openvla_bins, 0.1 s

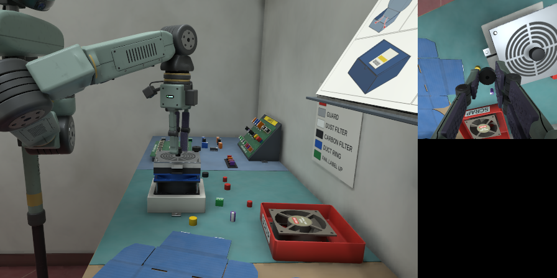R -78 15 793, -3 98 20, 28 -19 94, 23. Base. Camera 366, 3 -98 -21

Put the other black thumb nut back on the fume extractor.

119 125 132 130 91 121 30 128 128 128
